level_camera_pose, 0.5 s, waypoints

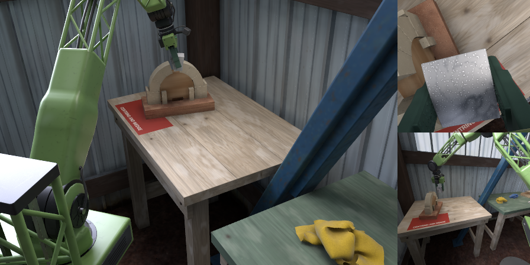R -103 565 1589, 26 97 0, 5 -1 -100, 50. Base. Camera 815, -2 49 87, 100 4 0
R474641647526597500505499400050 B500500500

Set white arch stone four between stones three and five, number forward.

R469643670524597505523500403039
